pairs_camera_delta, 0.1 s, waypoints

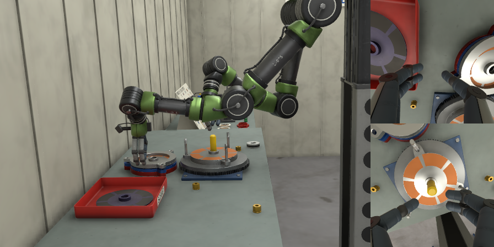R 105 17 1648, 8 96 25, 38 -27 88, 47, tips 0 -32 130, 12 31 131, -12 31 131. L -153 125 1529, 6 97 24, 13 -25 96, 36, tips 0 27 145, 12 -26 147, -12 -26 146. Base. Camera 519, -6 -98 -20

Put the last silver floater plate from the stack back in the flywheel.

R: position x=+0 y=+1 z=+0 rotation rx=-0.3 ry=+0.0 rz=+0.0 thumb thumb_x=+0 thumb_y=-1 thumb_z=+1 index index_x=+0 index_y=+0 index_z=+1 middle middle_x=+0 middle_y=+0 middle_z=+1 | L: position x=-1 y=+0 z=+0 rotation rx=+0.4 ry=+0.3 rz=+0.5 grip=+1 thumb thumb_x=+0 thumb_y=+1 thumb_z=+0 index index_x=+0 index_y=-1 index_z=+0 middle middle_x=+0 middle_y=+0 middle_z=+0 | base forward=+0 left=+0 turn_left=+0.0
